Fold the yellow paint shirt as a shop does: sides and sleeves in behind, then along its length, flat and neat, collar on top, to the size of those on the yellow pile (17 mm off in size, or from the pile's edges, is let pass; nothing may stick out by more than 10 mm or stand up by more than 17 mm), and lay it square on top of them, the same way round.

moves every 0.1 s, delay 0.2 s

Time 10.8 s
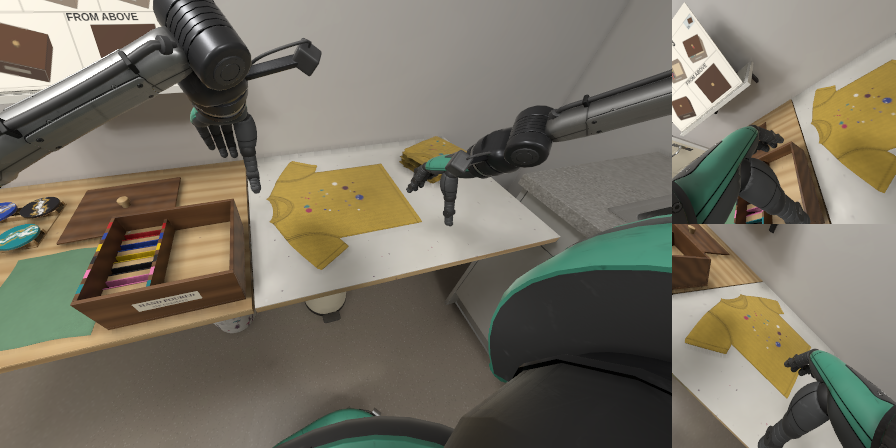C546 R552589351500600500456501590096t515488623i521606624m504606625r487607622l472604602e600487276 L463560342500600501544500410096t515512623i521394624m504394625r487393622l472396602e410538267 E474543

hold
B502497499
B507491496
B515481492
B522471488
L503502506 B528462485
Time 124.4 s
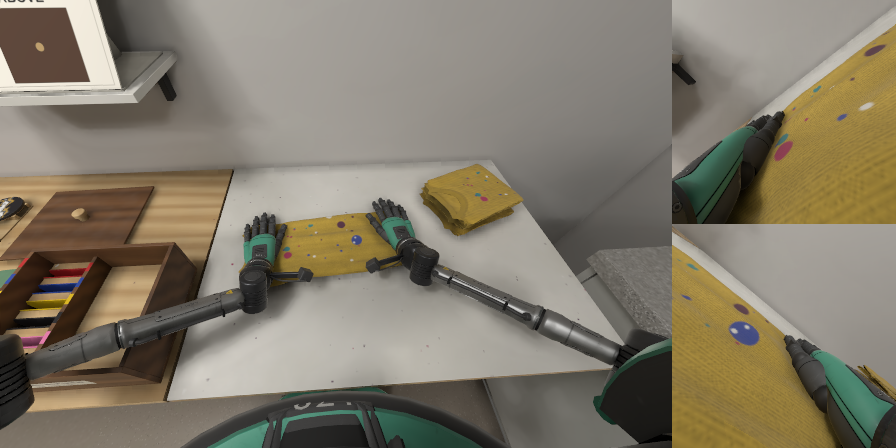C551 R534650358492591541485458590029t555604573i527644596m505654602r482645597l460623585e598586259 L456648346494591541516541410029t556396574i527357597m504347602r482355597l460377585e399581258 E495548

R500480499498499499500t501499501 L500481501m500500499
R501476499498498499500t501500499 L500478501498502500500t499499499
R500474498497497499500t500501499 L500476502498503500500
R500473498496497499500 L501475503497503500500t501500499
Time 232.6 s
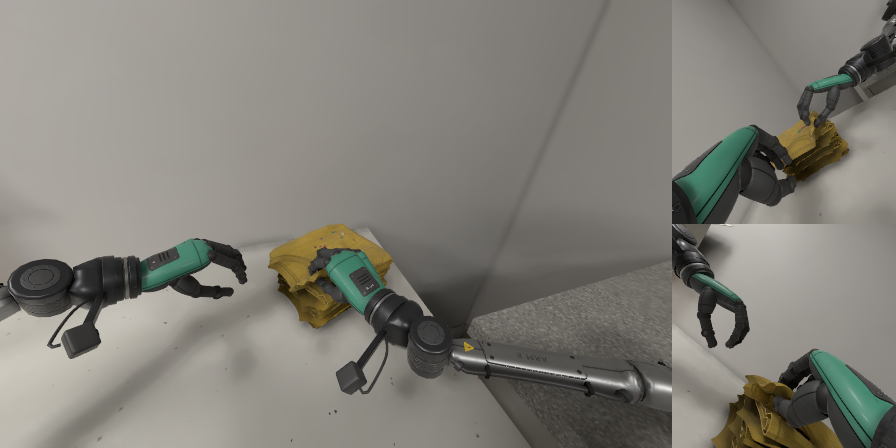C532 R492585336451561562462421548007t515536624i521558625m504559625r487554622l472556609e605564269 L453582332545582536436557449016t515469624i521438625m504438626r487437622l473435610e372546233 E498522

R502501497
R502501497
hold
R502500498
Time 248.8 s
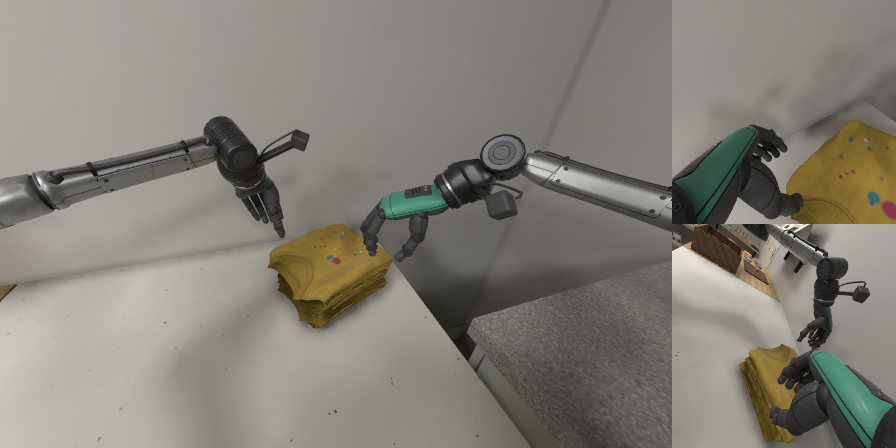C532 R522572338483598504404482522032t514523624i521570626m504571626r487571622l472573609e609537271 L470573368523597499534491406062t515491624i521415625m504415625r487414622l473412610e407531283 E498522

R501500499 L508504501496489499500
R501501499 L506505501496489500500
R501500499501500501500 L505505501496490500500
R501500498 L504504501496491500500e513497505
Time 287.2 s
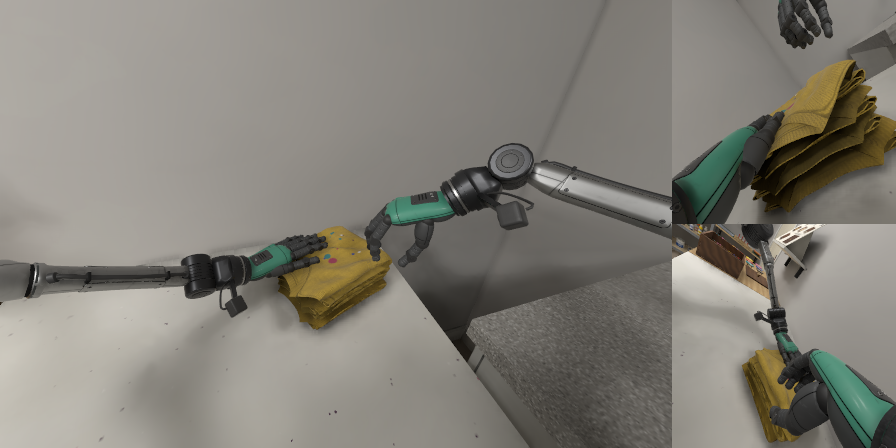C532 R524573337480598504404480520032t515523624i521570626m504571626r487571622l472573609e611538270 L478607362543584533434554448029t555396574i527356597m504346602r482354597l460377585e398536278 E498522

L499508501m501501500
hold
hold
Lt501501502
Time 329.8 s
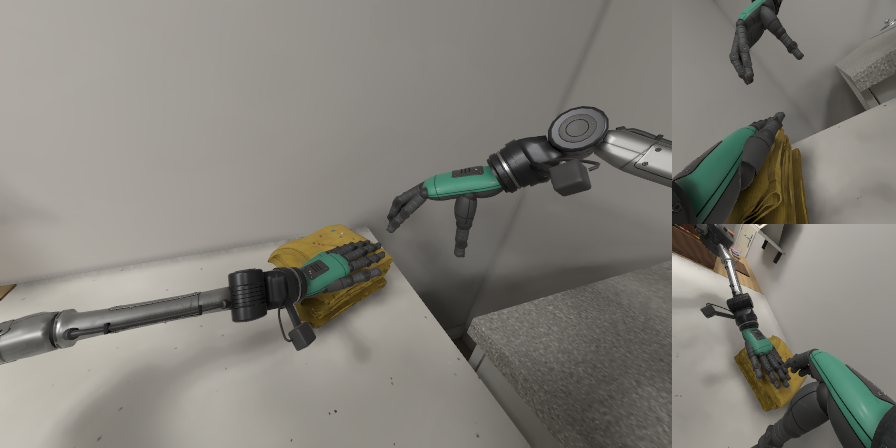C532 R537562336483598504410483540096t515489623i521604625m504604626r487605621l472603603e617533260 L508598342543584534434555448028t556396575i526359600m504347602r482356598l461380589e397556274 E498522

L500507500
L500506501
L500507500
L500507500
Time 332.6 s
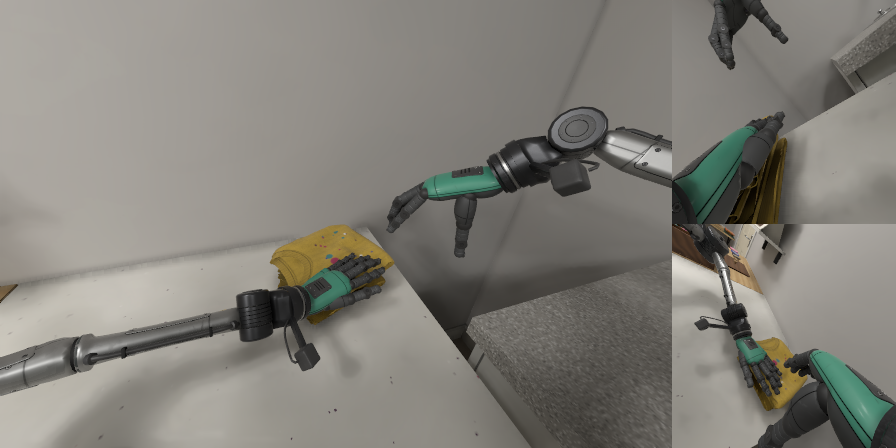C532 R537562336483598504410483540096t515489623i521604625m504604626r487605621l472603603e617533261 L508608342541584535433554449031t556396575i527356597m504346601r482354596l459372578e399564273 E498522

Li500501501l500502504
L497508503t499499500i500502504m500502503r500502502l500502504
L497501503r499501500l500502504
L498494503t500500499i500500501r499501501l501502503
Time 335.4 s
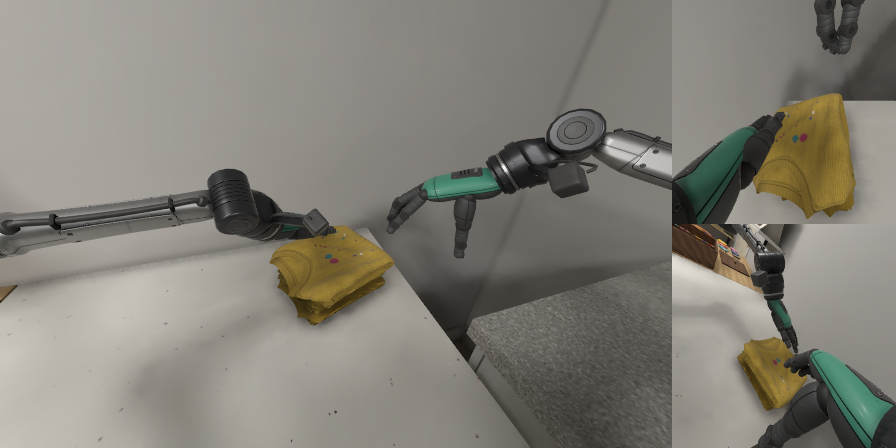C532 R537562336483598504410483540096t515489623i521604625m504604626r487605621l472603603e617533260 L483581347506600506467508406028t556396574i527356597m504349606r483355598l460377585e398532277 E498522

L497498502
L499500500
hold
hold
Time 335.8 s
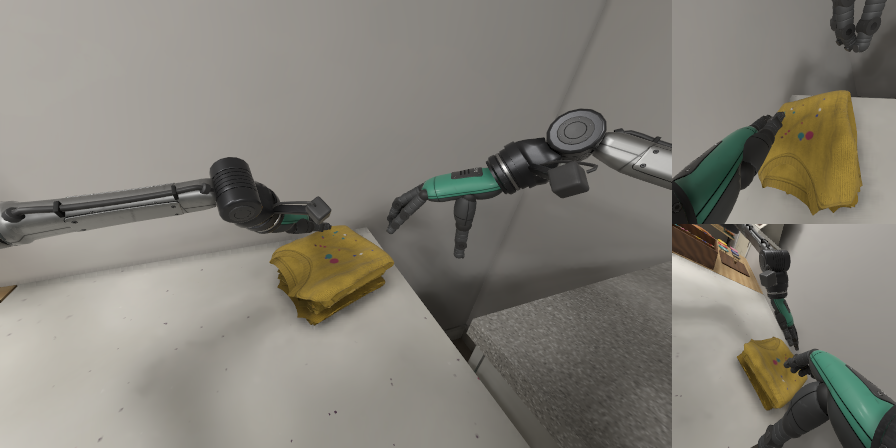C532 R537562336483598504410483540096t515489623i521604625m504604626r487605621l472603603e617533260 L482580347504600503471505404028t556396574i527356597m504349606r483355598l460377585e399531277 E498522

L498498501499497500500
L496497502498495500500
L495495503498493500500e504493502
L494495503497492500500
L493493504497491500500
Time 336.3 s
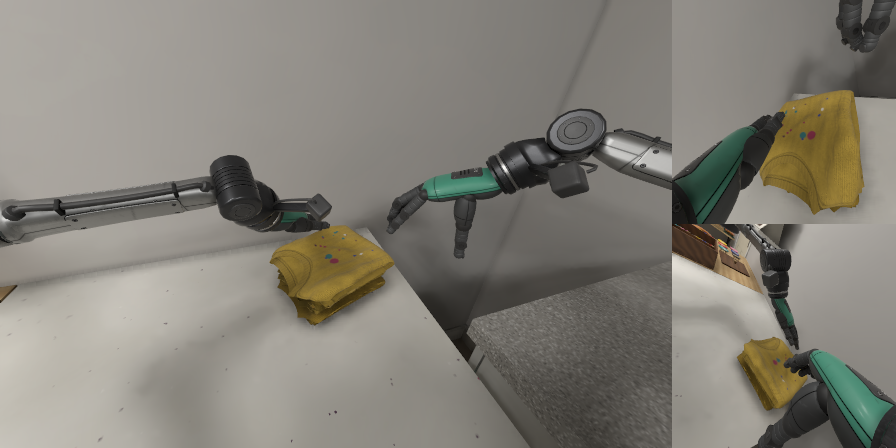C532 R537563336483598504410483540096t515489623i521604625m504604626r487605621l472603603e617533260 L481579348504600502475503403028t556396574i527356597m504349606r483355598l460377585e399530278 E498522

L492492505496490500500
L491492505496489499500
L491492505496488499500
L491492505496488500500
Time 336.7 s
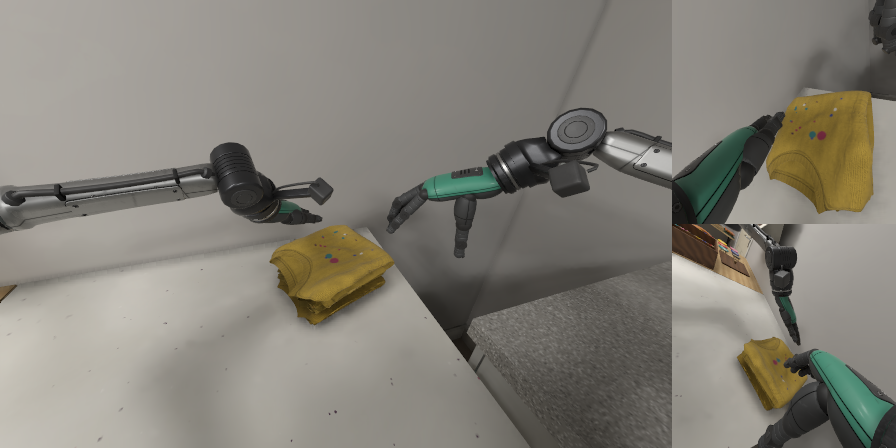C532 R537562336483598504410483540096t515489623i521604625m504604626r487605621l472603603e617533260 L478576349505600497488498401028t556396574i527356597m504349606r483355598l460377585e401528278 E498522

L490491505496488500500
L490491505496488500500
L490492505495488500500
L490492505495488500500
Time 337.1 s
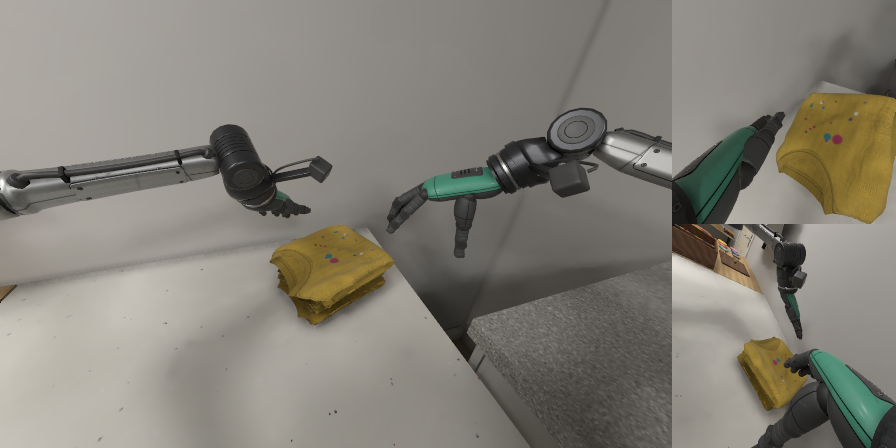C532 R537562336483598504410483540096t515489623i521604625m504604626r487605621l472603603e617533260 L474573351507600493506492400028t556396574i527356597m504349606r483355598l460377585e402527279 E498522

L491492505496488499500
L491492505496489499500
L492492505496490500500e506493502
L492493504497490500500
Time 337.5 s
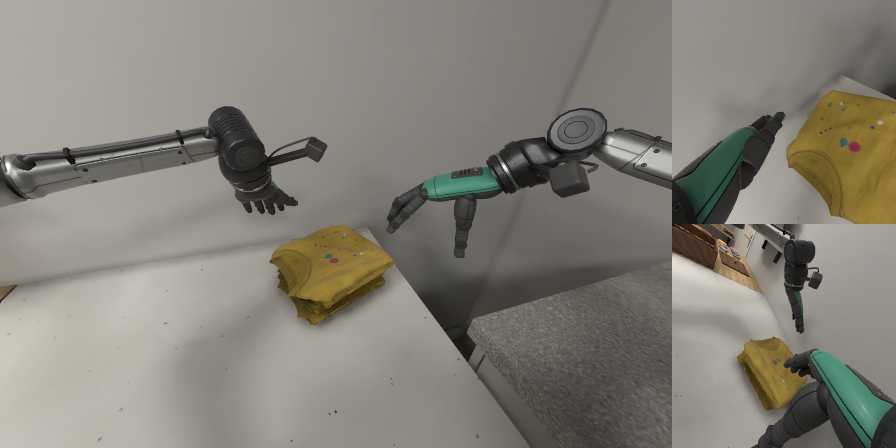C532 R537562336483598504410483540096t515489623i521604625m504604626r487605621l472603603e617533260 L470569353510599487524485404028t556396574i527356597m504349606r483355598l460377585e405525280 E498522

L493494503497491500500
L494495503497493500500
L495495503498494500500
hold
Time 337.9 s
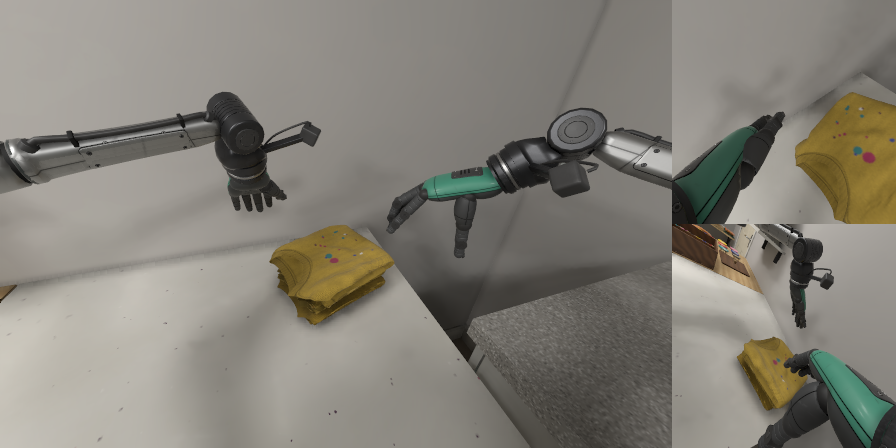C532 R537562336483598504410483540096t515489623i521604625m504604626r487605621l472603603e617533260 L467567354512598484535481408028t556396574i527356597m504349606r483355598l460377585e407523281 E498522

hold
hold
Rt505503501i500503499l500499501
Rt533524501i501509496m500509499r500503500
Rt556553489i503524487m501523495r499515495l497504498
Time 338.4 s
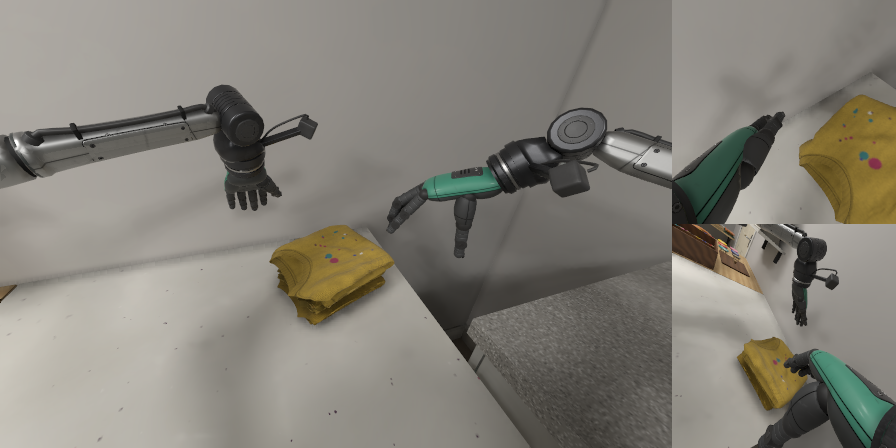C532 R537562336483598504410483540096t515489624i521604625m504604626r487605621l472603603e617533260 L466566355513598483538480410028t556396574i527356597m504349606r483355598l460377585e407523281 E498522

Rt551578468i504530480m501537486r498522491l494509494
Rt514585454i504526479m501532483r496530482l491515487
Rt485562463m500523483r496525481l491515486
Ri501507492m500512489l494510490
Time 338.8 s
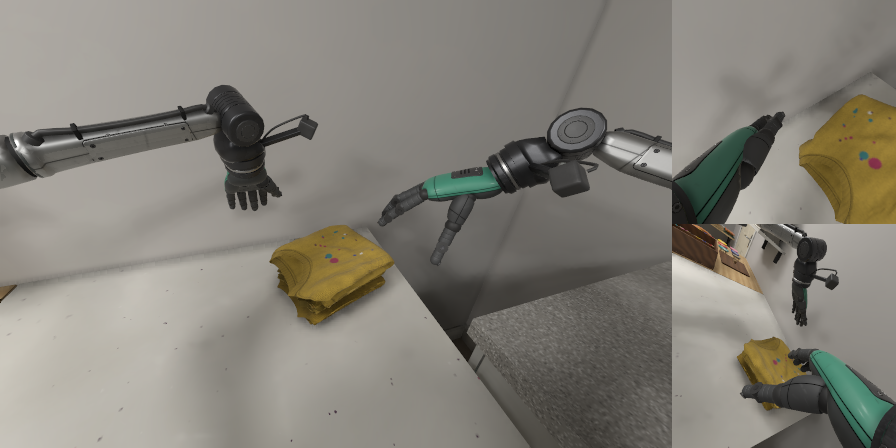C532 R537562336483598504410483540064t579555603i525632608m504636616r486624614l468609600e617533260 L466566355513598483538480410028t556396574i527356597m504349606r483355598l460377585e407523281 E498522

Rt487511495l497505494
Rt493504498l499503497
R499501500 L500499501499499499500
R497502501500501501500t498502499 L502499502498499498500
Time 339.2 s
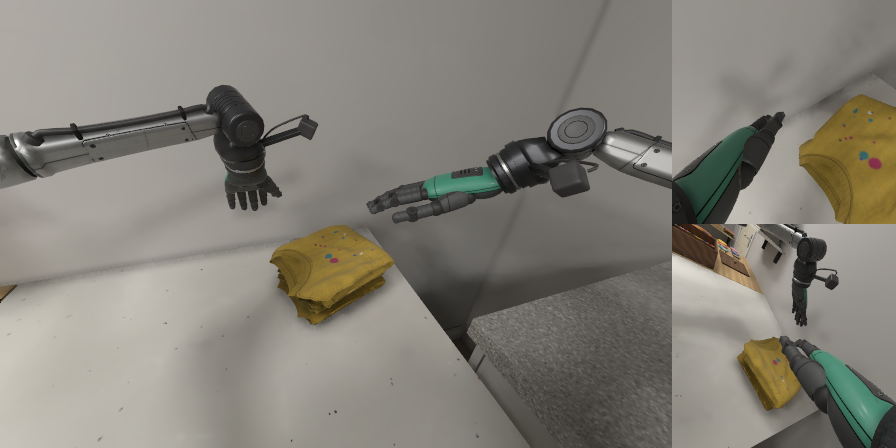C532 R537562336483598504410483540031t559602576i526643597m504653602r482644598l461619590e617533260 L466566355513598483538480410028t556396574i527356597m504349606r483355598l460377585e407523281 E498522

R496503502500502501500l499502497 L504500503498499497500
R495504503501502501500l499502497 L506500504498499497500
R494505503501502501500 L506500505498499496500
R493505503501502502500 L506500505497499496500
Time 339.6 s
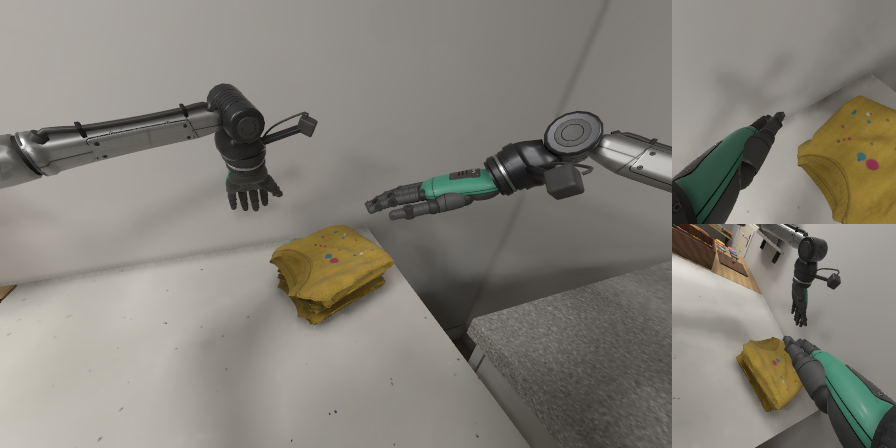C532 R536563337482598505411482541029t556604574i526643597m504653602r482644598l460621588e616534261 L467566356516597481539476411028t556396574i527356597m504349606r483355598l460377585e409523282 E498522

R492505503502502502500 L506501505497498495500
R492506503502503502500 L507500505497498495500
R492506503501503502500 L508500505497499495500
R492507504501503502500e498498503 L507500506497499495500
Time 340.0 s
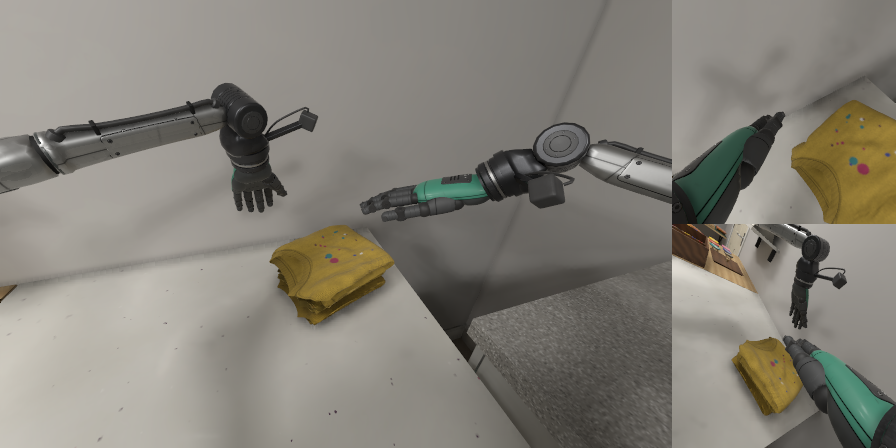C532 R533566338480598507412479543029t556604574i526643597m504653602r482644598l460621588e616535261 L470567358522595478539470413028t556396574i527356597m504349606r483355598l460377585e411525284 E498522

R491507504502503502500 L507501506497498494500
R490508504502503502500 L508502506497498494500
R490508504502503502500 L508501506496498493500
R490509504502504502500 L508502505496498493500
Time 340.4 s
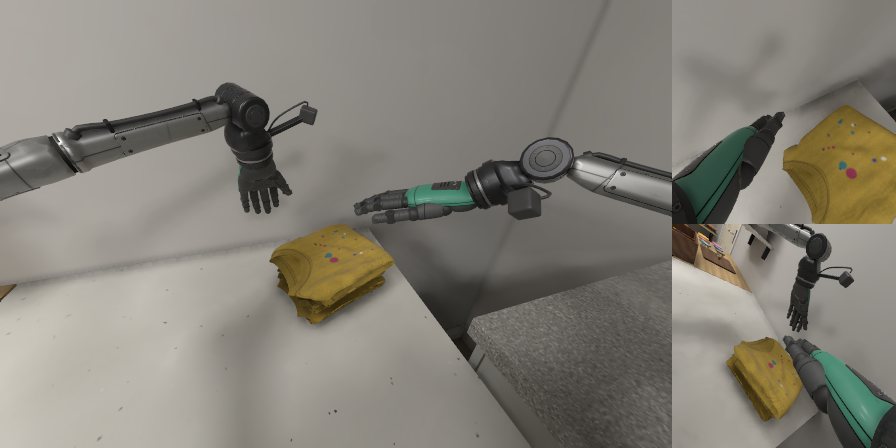C532 R529568340478597510415476547029t556604574i526643597m504653602r482644598l460621588e616534262 L474566360530592474538463415028t556396574i527356597m504349606r483355598l460377585e415526286 E498522

R490509504502504502500 L507502505496498493500
R489509504502503502500 L507502506496498494500
R489509504502503502500 L507502506496498493500
R489510505502504502500 L507502505496498493500
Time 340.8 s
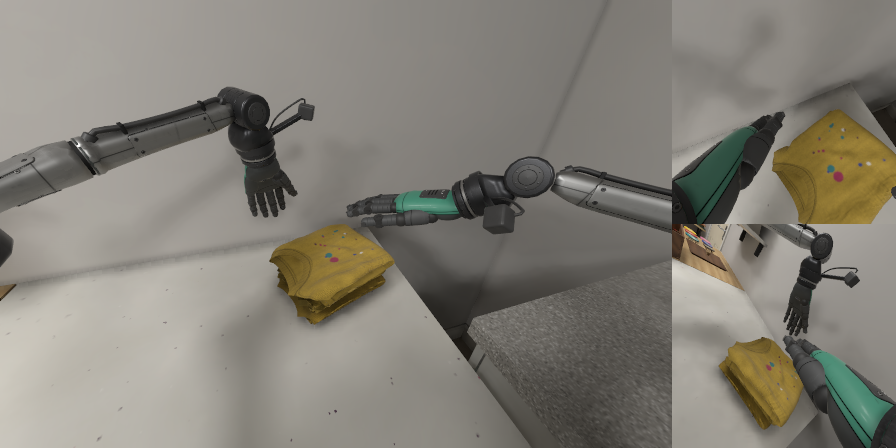C532 R525572342476596513418472550029t556604574i526643597m504653602r482644598l460621588e615535264 L477567362539587469536455419028t556396574i527356597m504349606r483355598l460377585e418528288 E498522

R489511505502504503500 L506503505496498493500e507501502
R489511504502504503500 L506503505496498493500e508502503
R489510504503504503500 L506503505496497493500
R488511504502504502500 L506504504496498493500
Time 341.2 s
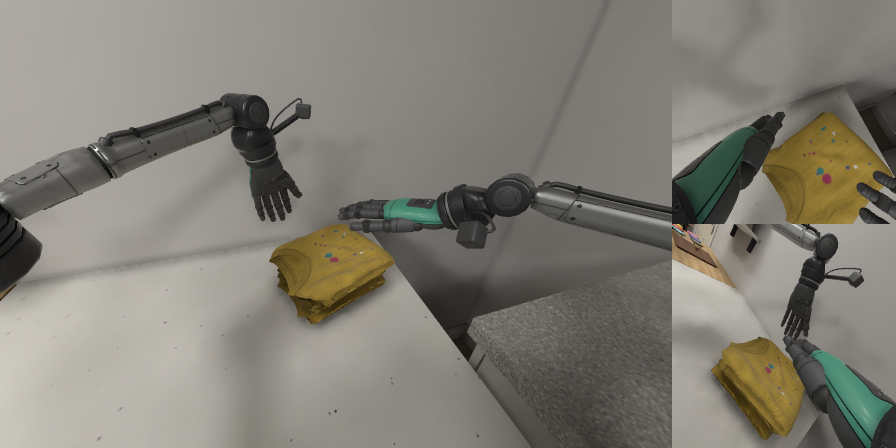C532 R520577344473595517422468554029t556604574i526643597m504653602r482644598l460621588e613536266 L480569364548580465534446423028t556396574i527356597m504349606r483355598l460377585e421530289 E498522

R488511505502504502500 L505504504496498493500
R489511504502504502500 L504504504496498492500
R489511504502503503500 L504504504496498493500
R489511504502503503500 L504505503496500493500
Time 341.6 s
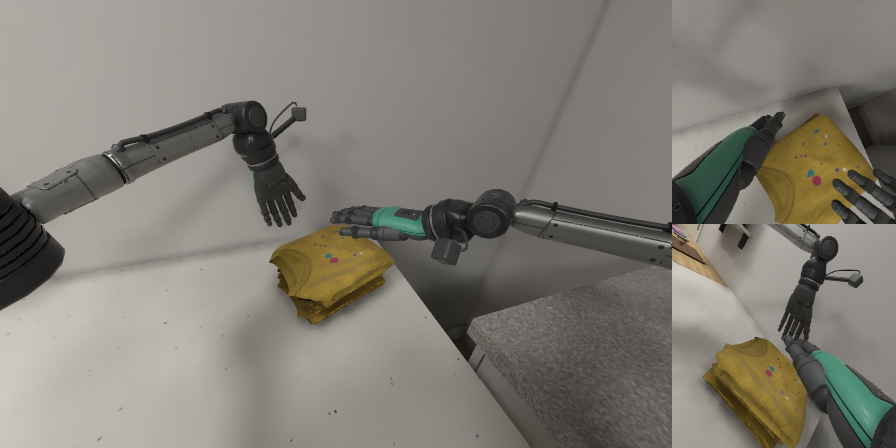C532 R516581346471593521426464557029t556604574i526643597m504653602r482644598l460621588e611537268 L483570366557573462530438427028t556396574i527356597m504349606r483355598l460377585e424533290 E498522

R490511504502503502500 L505506503497502494500
R490511504502503502500 L505509503497502494500
R490511504502503502500 L504510503497502494500
R490511504502503502500 L504511503497502494500
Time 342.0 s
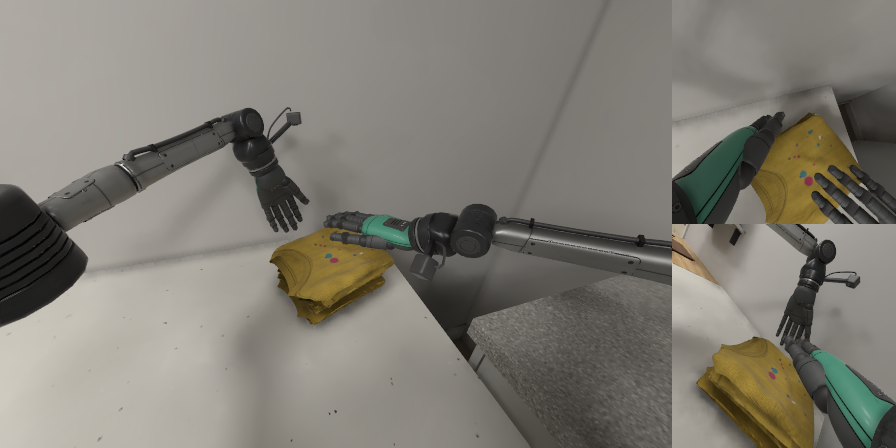C532 R511586348469592525430460559029t556604574i526643597m504653602r482644598l460621588e609539271 L485572367563565458523432430028t556396574i527356597m504349606r483355598l460377585e428536291 E498522

R491510503502503501500 L503511503497502495500
R492510503502502502500 L503512502497502495500
R492510503502502502500 L502511502498502495500
R492509503502502502500e494513504 L500512501498502495500
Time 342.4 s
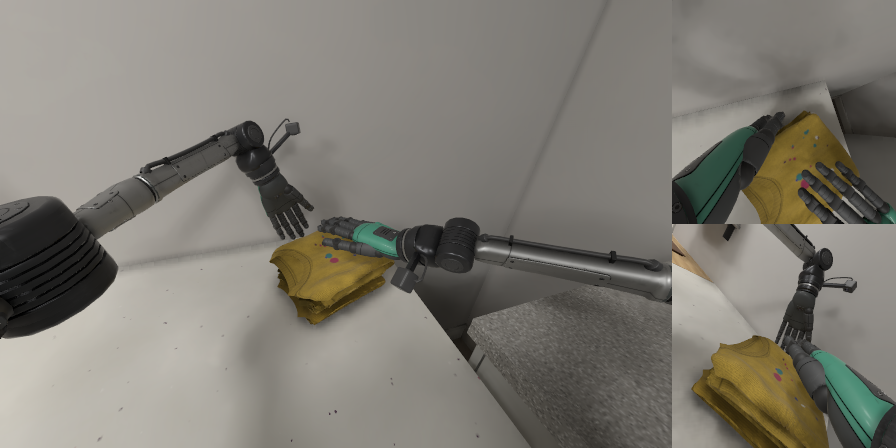C532 R507591350468590529434457561029t556604574i526643597m504653602r482644598l460621588e607544273 L487577368567557452514427433028t556396574i527356597m504349606r483355598l460377585e434539292 E498522

R492509503502502501500e495511503 L500510500498501496500
R493509502501502501500 L500510500499501497500
R493508502501502501500 L500511500
R494507502501502501500 L500511500499501499500
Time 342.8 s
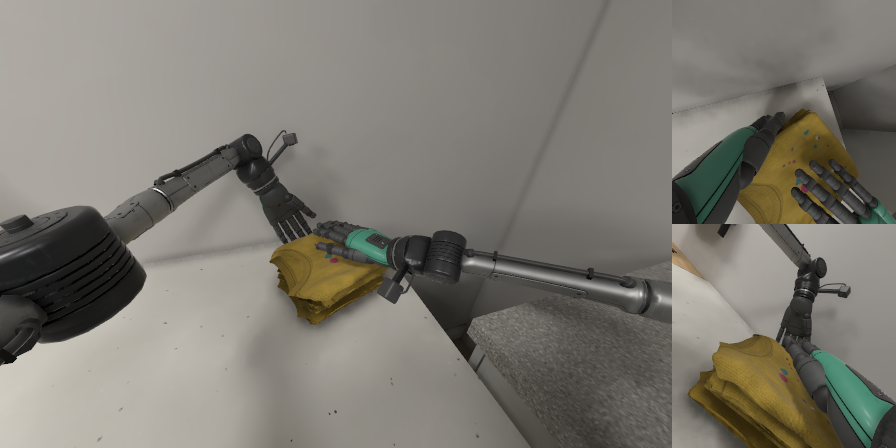C532 R503595351467589532436454562029t556604574i526643597m504653602r482644598l460621588e605550275 L487582369570551450508425435028t556396574i527356597m504349606r483355598l460377585e439541293 E498522

R494507502501502501500 L500510500499500499500
R495507502501501501500 L500509500500500499500
R497505501501501501500 L499507500500500499500
hold
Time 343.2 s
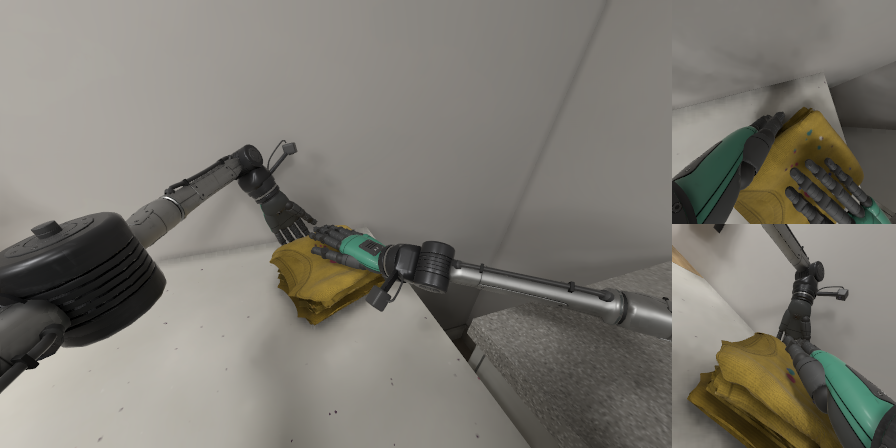C532 R501597352466588533439453563029t556604574i526643597m504653602r482644598l460621588e603554275 L487586369570550449507424436028t556396574i527356597m504349606r483355598l460377585e441543293 E498522

R499500499
hold
hold
hold
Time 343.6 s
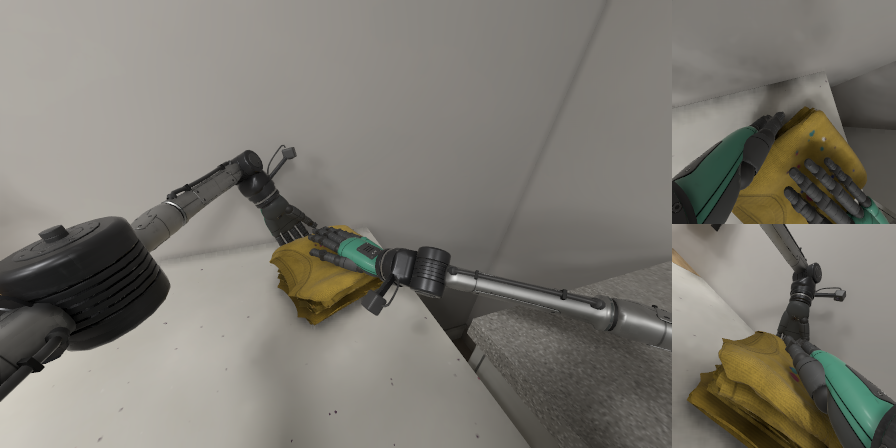C532 R500598352466588534439452563029t556604574i526643597m504653602r482644598l460621588e602556275 L487587369570549449506424436028t556396574i527356597m504349606r483355598l460377585e443543293 E498522

hold
L500499500
hold
L500499500
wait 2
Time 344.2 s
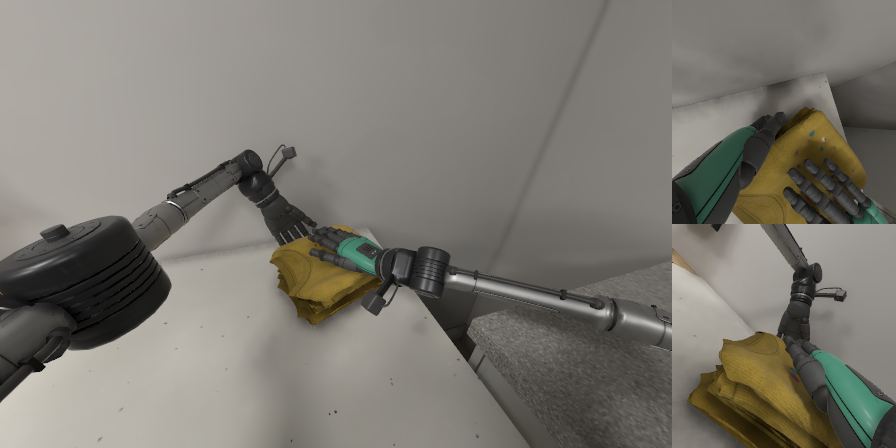C532 R500598352466588534439452563029t556604574i526643597m504653602r482644598l460621588e602556275 L487587369570549449506424436028t556396574i527356597m504349606r483355598l460377585e443543293 E498522

hold
R500500500
R500501500
R500502500
R500502500
R500502499
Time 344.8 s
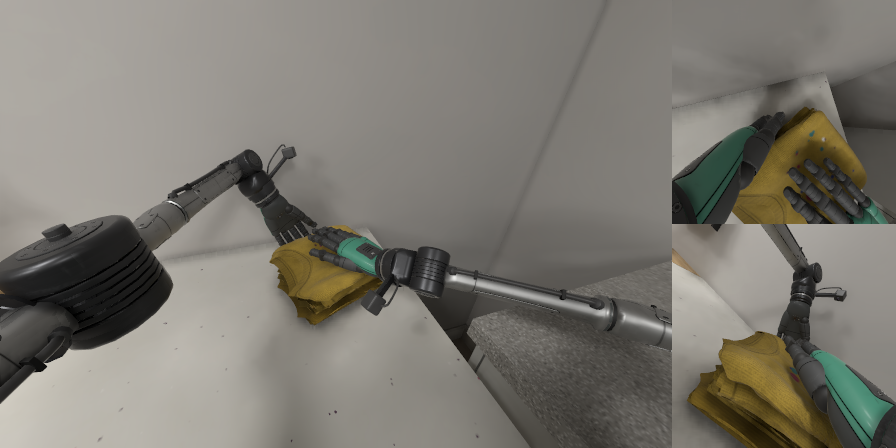C532 R501599353466588534439452563029t556604574i526643597m504653602r482644598l460621588e602556275 L487587369570549449506424436028t556396574i527356597m504349606r483355598l460377585e444543293 E498522

hold
R500502500
R500502500
R500502500
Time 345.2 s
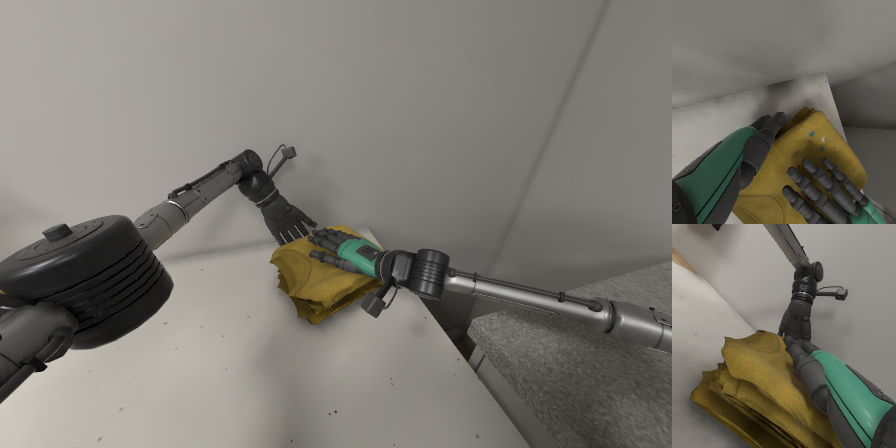C532 R501599352466588534439452563029t556604574i526643597m504653602r482644598l460621588e602556275 L487587369570549449506424436028t556396574i527356597m504349606r483355598l460377585e444543293 E498522

R500501500
R500501500
R500502499
R500502500
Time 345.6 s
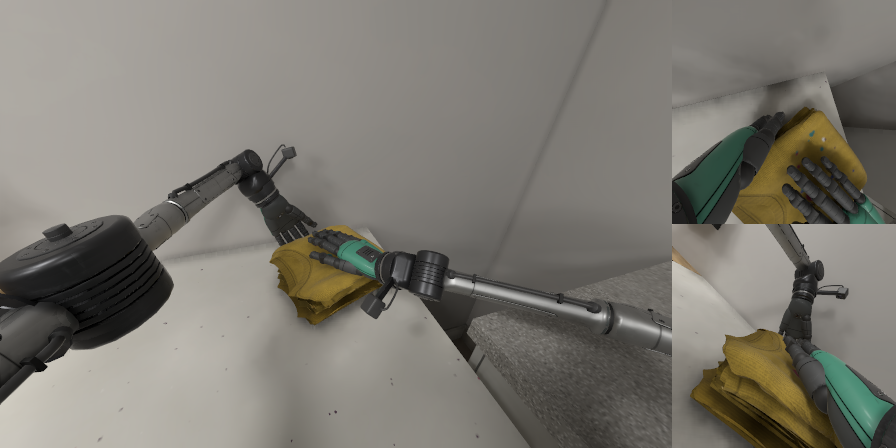C532 R501600352466588534439452563029t556604574i526643597m504653602r482644598l460621588e602557275 L487587369570549449506424436028t556396574i527356597m504349606r483355598l460377585e444543293 E498522

R500502500
hold
R500501499
R500502500
